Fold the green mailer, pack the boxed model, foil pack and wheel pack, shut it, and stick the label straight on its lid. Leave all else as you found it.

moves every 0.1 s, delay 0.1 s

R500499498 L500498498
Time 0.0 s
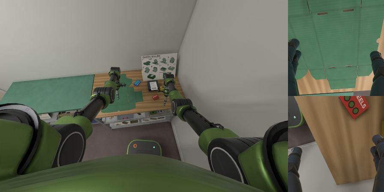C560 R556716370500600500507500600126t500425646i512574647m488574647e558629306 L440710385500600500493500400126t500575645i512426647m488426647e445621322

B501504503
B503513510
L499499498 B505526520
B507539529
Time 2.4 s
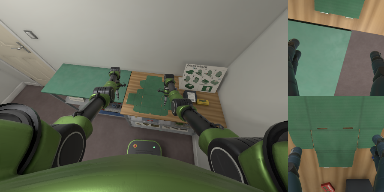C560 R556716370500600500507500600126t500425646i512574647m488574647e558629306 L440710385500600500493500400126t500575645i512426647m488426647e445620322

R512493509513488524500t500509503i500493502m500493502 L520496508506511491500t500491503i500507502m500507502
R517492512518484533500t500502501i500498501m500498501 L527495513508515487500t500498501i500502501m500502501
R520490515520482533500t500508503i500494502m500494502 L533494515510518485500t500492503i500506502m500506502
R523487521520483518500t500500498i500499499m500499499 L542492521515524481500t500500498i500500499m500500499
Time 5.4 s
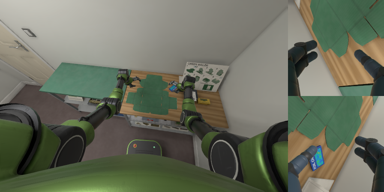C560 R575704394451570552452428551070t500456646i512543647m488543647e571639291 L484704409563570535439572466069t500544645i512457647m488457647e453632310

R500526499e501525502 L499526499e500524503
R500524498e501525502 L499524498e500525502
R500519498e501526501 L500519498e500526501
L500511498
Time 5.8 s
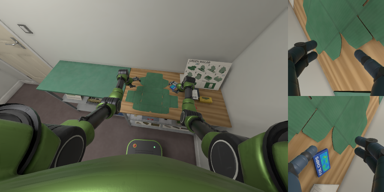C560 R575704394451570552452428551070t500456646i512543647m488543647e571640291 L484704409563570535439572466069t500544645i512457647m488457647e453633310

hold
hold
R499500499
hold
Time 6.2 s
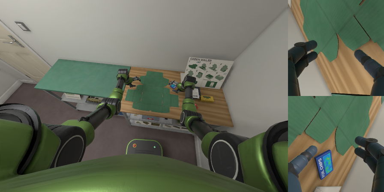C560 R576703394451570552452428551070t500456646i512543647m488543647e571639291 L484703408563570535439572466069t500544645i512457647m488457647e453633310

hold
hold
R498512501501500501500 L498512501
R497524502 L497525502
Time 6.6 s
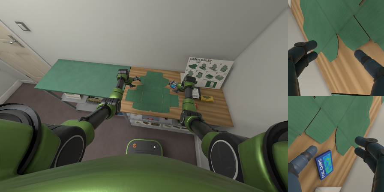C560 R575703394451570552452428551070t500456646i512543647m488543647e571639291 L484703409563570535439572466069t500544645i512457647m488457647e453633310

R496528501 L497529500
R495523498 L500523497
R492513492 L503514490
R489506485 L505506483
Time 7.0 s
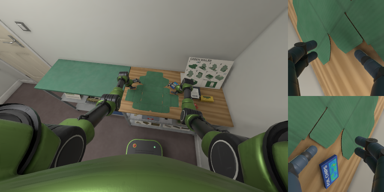C560 R574712395450569553453427550070t500456646i512543647m488543647e572638293 L484712409563570535439572466069t500544645i512457647m488457647e453629314

R487502476500499500500 L501502472
R488501469500498500500 L496501463500499499500
R489501462t500497500 L492501456t500503500
R490501457 L491501452500499499500t500504500
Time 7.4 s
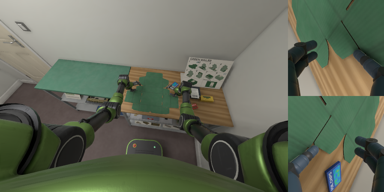C560 R570713386450569552452428549067t500458646i512543647m488543647e568644283 L483713399563569536440572466067t500541645i512457647m488457647e452639301

R491501452t500496500 L491501450t500505501
R492501450t500495500 L492500449
R493501449 L493501450t500506501
R493501448t500494500 L495501450t500506500
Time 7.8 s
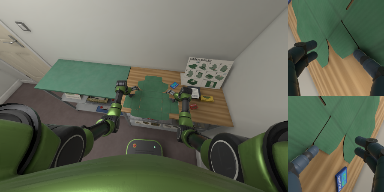C560 R567713371450569552452428549068t500458645i512543647m488543647e564651267 L480713383562569536440572466067t500542646i512457647m488457647e450648283

R494501448499501500500t500494500 L496502451500501500500t500507500
R494501449t500493500 L496502452
R496501456 L496502458
R497501465500501501500t500493500 L497502466499501500500t500508500
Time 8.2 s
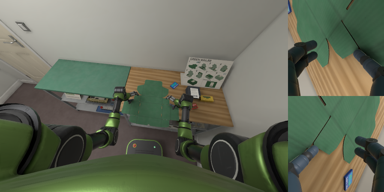C560 R565713355451569553452428550068t500458645i512543647m488543647e560654252 L479713368562569536439572467067t500542646i512457647m488457647e449653268

R498502478t500493500 L499502479t500508499
Rt500493500 L500502489
L500502495t500509499
Rt500492500
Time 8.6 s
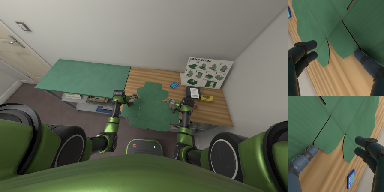C560 R565713350451569553453427550068t500457645i512543647m488543647e559654247 L478713364562569536439572467068t500543645i512457647m488457647e449653264

hold
Lt500509500
R500496498t500491500 L499496498
R501486500 L498486500
R503476503 L498477503
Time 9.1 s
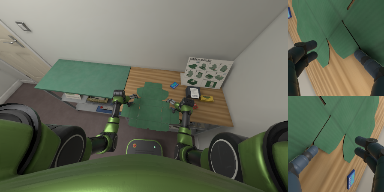C560 R565712350451569553453428550069t500457645i512543647m488543647e559654247 L478712363563569536439572467070t500544645i512457647m488457647e449653263

R504469505t500498500 L498470505t500501500
R503473504t500505500 L498473504t500495500
R502483502t500506500 L498483502t500493500
hold
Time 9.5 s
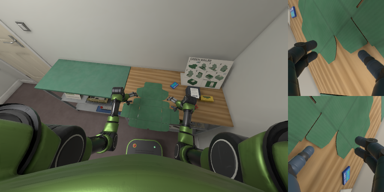C560 R566703351451569553453428550074t500452646i512543647m488543647e560654248 L478703365563570535439572466074t500548645i512457647m488457647e449653265

Rt500503500
L500499500
hold
hold
hold
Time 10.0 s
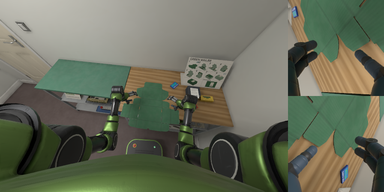C560 R566702351451569553453428550070t500456646i512543647m488543647e560654248 L477702365563570535439572466070t500544645i512457647m488457647e449653265

R500500500
L500500500
hold
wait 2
B499500501
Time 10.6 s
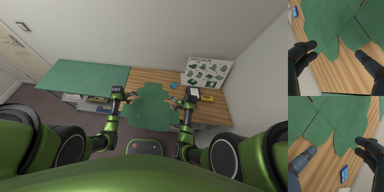C560 R566702352451569553453427550070t500456646i512543647m488543647e560654248 L478703365563570535439572466070t500544645i512457647m488457647e449653265

B490501508
B475502519
B461503529
L498496493501500499500 B455504533
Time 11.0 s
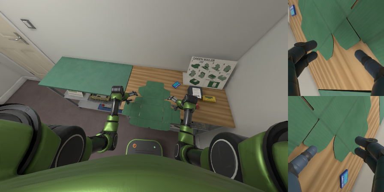C560 R566703349450569552453428551070t500456646i512543647m488543647e559654246 L477703363562570535439571466070t500544645i512457647m488457647e449653264

B458504531
B470502522
B488501510
hold
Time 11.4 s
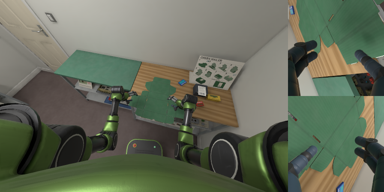C559 R567701354451568554453427550070t500456646i512543647m488543647e561654253 L478701368563568536440573467070t500544645i512457647m488457647e450653270

hold
hold
hold
hold
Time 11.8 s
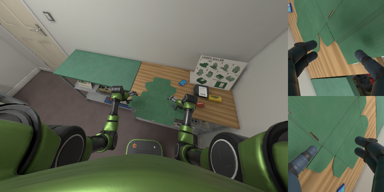C560 R566703351450569553453428551070t500456646i512543647m488543647e559654246 L477703364563569535440572466070t500544645i512457647m488457647e448653263

hold
hold
hold
hold
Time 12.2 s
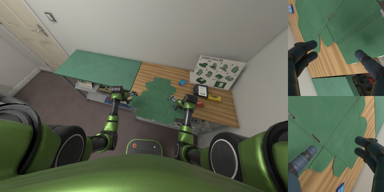C560 R566702352451569553453427550070t500456646i512543647m488543647e560654249 L478702366563569535440572466070t500544645i512457647m488457647e449653266

hold
hold
R500499495 L501499500500502499500
R501502484501502500500 L510501516501511493500
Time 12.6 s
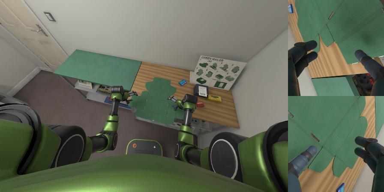C560 R566702351451569553453427550070t500456646i512543647m488543647e560654248 L478702365563569535440572467070t500544645i512457647m488457647e449653265

R503506470501504501500 L520503534501520487500
R504509459501506501500 L527503547503526482500
R504509455501506501500 L529503549504526480500
R503508456501506501500 L528502546506522481500
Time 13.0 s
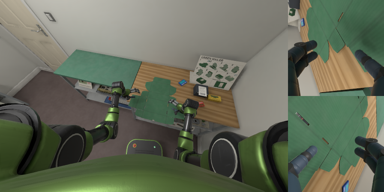C560 R567705342453568556456427552070t500456646i512543647m488543647e557654240 L485704376579558520445582481070t500544645i512457647m488457647e448650279

R503507458501505501500 L526502543507518483500
R502508467501504500500 L522506532507513487500
R501509478 L516515518
R500512489501501500500 L509519506
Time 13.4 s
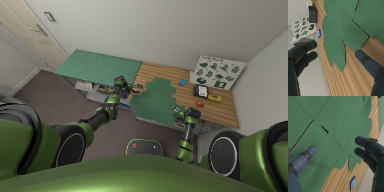C560 R568707329455567559459426553070t500456646i512543647m488543647e551653227 L494705390592540505460592497070t500544645i512457647m488457647e449638304

R499515494 L504515500
R499516496
R499515497
R500510498
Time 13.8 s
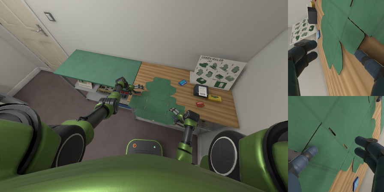C560 R568712327456567560460425553069t500457645i512543647m488543647e550652225 L496710390592539505461592498070t500544645i512457647m488457647e449633311

R499506498
R500502499t500498500 L501499499
hold
Rt500497500
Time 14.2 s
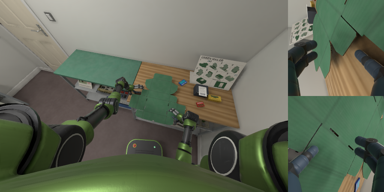C560 R568714327456567560460425553068t500458645i512543647m488543647e550652225 L496710390592539505461592498070t500544645i512457647m488457647e449633311

R500500499
hold
Rt500496500
hold
hold
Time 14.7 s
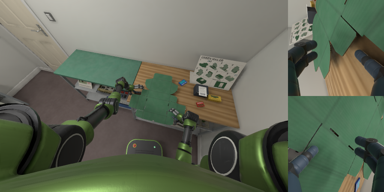C560 R568714327456567560460425553069t500457645i512543647m488543647e550652225 L496710390592539505461592498070t500544645i512457647m488457647e449633311

L500498498
hold
Rt500497500
L500499499
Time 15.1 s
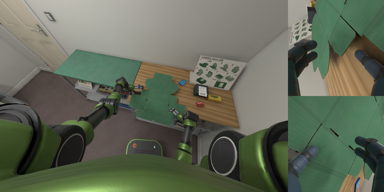C560 R568714327456567560460426553070t500456645i512543647m488543647e550652225 L496709390592539505461592498070t500544645i512457647m488457647e449633310

hold
L502499499
Rt500497500 L509499497
L518499494
L525499492
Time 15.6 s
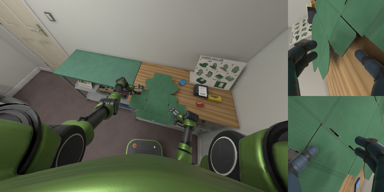C560 R568714327456567560460426553070t500456645i512543647m488543647e550652225 L497709390592539505461592498070t500544645i512457647m488457647e450633310

R500498500 L526499492
R501487502 L519499494
R500477507499499500500
R495475517497492498500
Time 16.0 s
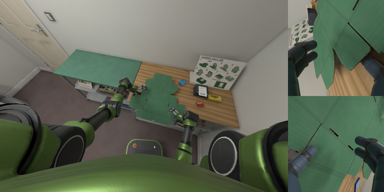C560 R568713327456567560460426553071t500455645i512543647m488543647e550652225 L505709388592539505461592498070t500544645i512457647m488457647e453635307

R485481527495484495500t500501500
R469489542493477492500t500502500 Lt500500501
R455493551492473491500
R445496552493474492500
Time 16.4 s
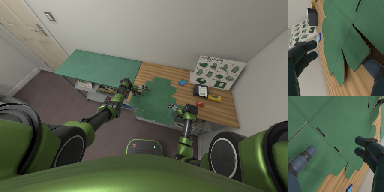C560 R564707335451572549449430550072t500454645i512543647m488543647e555654234 L505709388592539505461592498070t500545645i512457647m488457647e453635307

R442498545494476493500t500501500 L500499499t500499500
R442503537496480494500
R446508530497483495500
R459512521499487497500 Lt500499500
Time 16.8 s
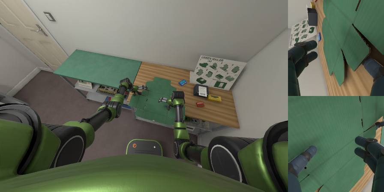C560 R543707352447580527428440536070t500455645i512543647m488543647e558653259 L505710387592539505461592498070t500544646i512457647m488457647e453636306

R474515513499490498500
R488518505
R496519501 L502497499
R499515499 L508485497500500502500
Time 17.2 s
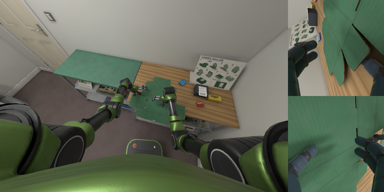C560 R534712357446582520423443529070t500456645i512543647m488543647e557651265 L506710387592539505461592498070t500544646i512457647m488457647e454636306

L516473495500500505500t500498499
Rt500494501 L527471493499498507500
L536476491499496507500
Rt500491502 L543487490499494506500
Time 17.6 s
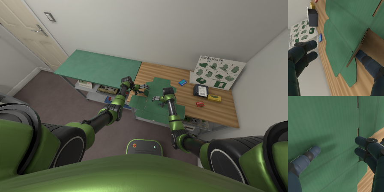C560 R534714358448583519422444529064t500462644i512543647m488543647e556651266 L511702387589545506455590498070t500545645i512457647m488457647e457640301

Rt500490502 L545498489499494505500t500498500
Rt500488502 L542512490500494503500
Rt500487502 L535522491500495501500
Rt500486502 L523520494
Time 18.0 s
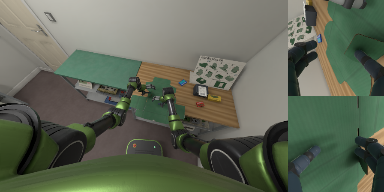C560 R534714358448583519422444529064t500461645i512543647m488543647e556651267 L524701384586550511451587494069t500544645i512457647m488457647e461641298

Rt500486501 Lt500499501
Rt500485501 Lt500500501
Rt500484500
Rt500483500 Lt500501500
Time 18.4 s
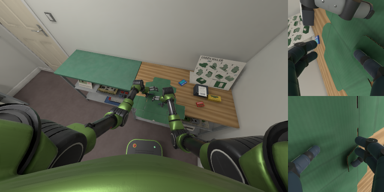C560 R534714358448583519422445529065t500461646i512543647m488543647e556651267 L530706382586550513451587493068t500542646i512457647m488457647e464641298

Rt500482500
Rt500482500 Lt500502500
Rt500481500
L500501501
Rt500480500 Lt500502500
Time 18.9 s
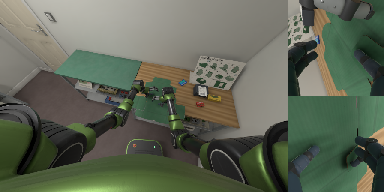C560 R534714358448583519422444529066t500459646i512543647m488543647e556651267 L530706382586549513451587493068t500543646i512457647m488457647e464641298

Rt500480499 L500501502t500502500
Rt500479499
Lt500502500
Rt500479499
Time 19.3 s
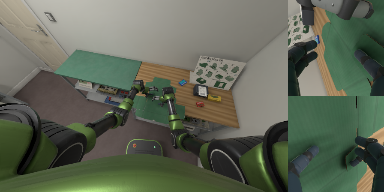C560 R534713358448583519422444529067t500459646i512543647m488543647e556651267 L530707383586549513451587493069t500544646i512457647m488457647e464640299

Rt500478499
Rt500478498 L493493501500501501500t500502499
L480481504500503501500
Rt500477498 L465477508500505499500
Rt500477498 L454484510500506496500
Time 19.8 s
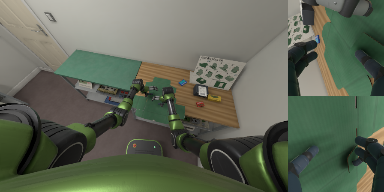C560 R534713358448583519422444529068t500458645i512543647m488543647e556651267 L526703384586550512450587494071t500545645i512457647m488457647e462641298

Rt500477498 L447492502501505492500t500499500
Rt500477498 L444494486501501489500
Rt500477498 L447494465501498488500t500498501
Rt500476498 L456494449501497488500
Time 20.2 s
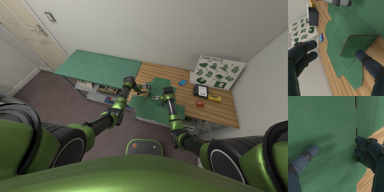C560 R534713358448583519422444529069t500457645i512543647m488543647e557651267 L511700384590544508457590496071t500545645i512457647m488457647e456642297

L471497437502497490500
L489500428501498492500
L507504421501498493500
L521506416501499493500
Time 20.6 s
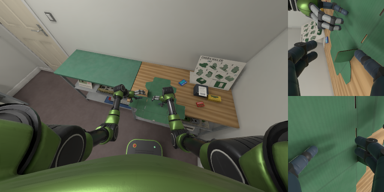C560 R534713358448583519422444529069t500457645i512543647m488543647e557651267 L499698362594532513468595496070t500544646i512457647m488457647e449653267

Rt500476498 L529509415501499493500
L532510417501499493500
L529513424500499494500
L524516433500499493500
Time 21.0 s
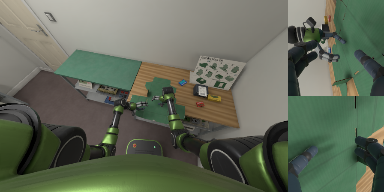C560 R534713359448583519422444529069t500457645i512543647m488543647e557651268 L508701333596524515476597497069t500544646i512457647m488457647e446653240

L517521445501499493500
Rt500476498 L512528456501500492500
L510532470501500493500
L509531486
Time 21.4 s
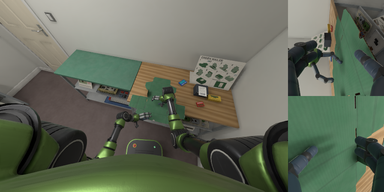C560 R534713359448583520422444529069t500456645i512543647m488543647e557651268 L513707316597517516483598498069t500544646i512457647m488457647e443651230

Rt500476498 L507524505
L502513523
L499499529
L498484524
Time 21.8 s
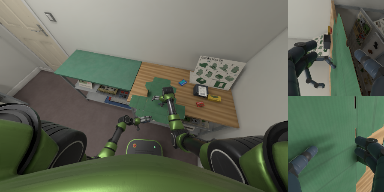C560 R534713359448583520422444529070t500456645i512543647m488543647e557651268 L516716315598513516487599498069t500544646i512457647m488457647e443652233

L500472517
L503462515500500502500
L507460520500500504500
L511462529499500508500
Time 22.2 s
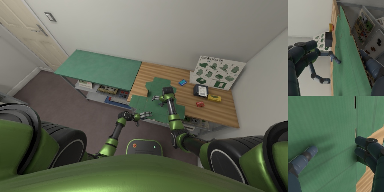C560 R534713359448583520422444529071t500455645i512543647m488543647e557651268 L515708322598514515486599498074t500548646i512457647m488457647e444653235

L515470537499500512500t500493500
L518481544498500514500t500492499
L519493546498500515500t500491499
L519504546498500515500t500491499
